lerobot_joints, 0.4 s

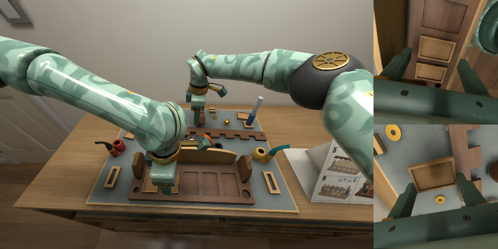R joints 111 1 -116 55 -93 88 -64, 616 -26 66, 0 0 -100, -100 5 0, 68. L joints 119 21 -108 129 119 -85 39, 350 55 86, 0 1 -100, -100 2 0, 78. Torso joints 232. Base. Camera 194 3 464, 68 2 -73, 3 -100 0
{"right_j1.pos": 111.2, "right_j2.pos": 0.8, "right_j3.pos": -116.2, "right_j4.pos": 54.8, "right_j5.pos": -93.3, "right_j6.pos": 88.2, "right_j7.pos": -63.8, "right_grip.pos": 61, "left_j1.pos": 118.9, "left_j2.pos": 20.6, "left_j3.pos": -107.8, "left_j4.pos": 128.9, "left_j5.pos": 119.1, "left_j6.pos": -85.2, "left_j7.pos": 38.9, "left_grip.pos": 71, "t1.pos": 231.6, "forward.pos": 0.0, "left.pos": 0.0, "turn_left.pos": 0.0}

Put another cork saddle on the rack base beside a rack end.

{"right_j1.pos": 123.1, "right_j2.pos": 9.5, "right_j3.pos": -114.0, "right_j4.pos": 74.2, "right_j5.pos": -91.6, "right_j6.pos": 92.1, "right_j7.pos": -57.3, "right_grip.pos": 56, "left_j1.pos": 125.9, "left_j2.pos": 28.3, "left_j3.pos": -104.6, "left_j4.pos": 124.2, "left_j5.pos": 133.3, "left_j6.pos": -93.7, "left_j7.pos": 25.0, "left_grip.pos": 71, "t1.pos": 233.3, "forward.pos": -0.1, "left.pos": 0.0, "turn_left.pos": 0.0}
